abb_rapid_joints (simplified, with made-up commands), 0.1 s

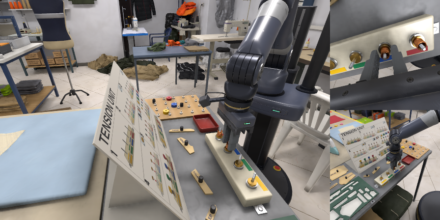R joints -5 48 72 0 60 43, 587 45 62, 0 0 -100, -62 -79 0, 24. Torso joints 520. Base. Camera 1023 185 419, -64 -58 -50, -66 75 -2
MoveAbsJ [-4.8,48.2,71.7,-0.1,60.2,43.0], v10, fine, tool0;
g_MoveTo 24.1;
Set_torso [519.6];
Set_base [0.0,0.0,0.0];

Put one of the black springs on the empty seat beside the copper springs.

MoveAbsJ [-4.8,47.0,71.3,0.0,61.8,43.0], v50, fine, tool0;
g_MoveTo 29.5;
Set_base [0.0,0.1,0.0];
